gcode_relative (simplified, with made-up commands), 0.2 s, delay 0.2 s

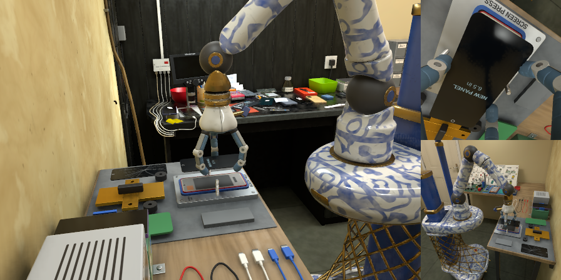R 440 -87 78, 1 3 -100, 25 97 4, 83, tips 0 -58 147, 38 24 147, -39 24 147. Base. Camera 748 570 418, -37 -86 -36, -91 41 -3

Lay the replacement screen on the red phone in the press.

G91 G1 X-0.6 Y0.9 Z-2.5 A0.0 B0.0 C0.0 S68.1
